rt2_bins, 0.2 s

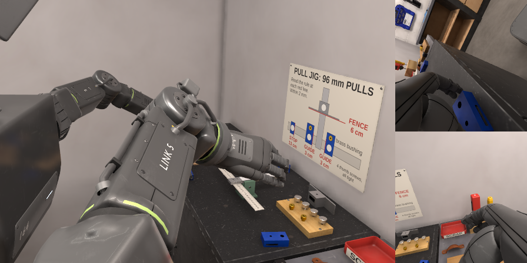R 493 -36 329, 20 72 -66, 97 -25 3, 81, tips 13 -10 103, 18 89 104, 3 90 105, -11 90 102, -24 88 86. L 411 573 20, 34 5 -94, -13 99 0, 79, tips 13 6 105, 20 -85 106, 5 -86 105, -9 -34 56, -18 -33 50. Base. Camera 368 -547 561, 7 94 -33, 100 -6 2

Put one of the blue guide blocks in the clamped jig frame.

0 128 128 128 128 128 128 0 128 128 128 128 128 128 128 128 128 128 128 128 128 128 128 128 128 128 128 128 128 5 128 128 128 128 128 128 128 128 128 128 128 128 128 128 128 128 128 128
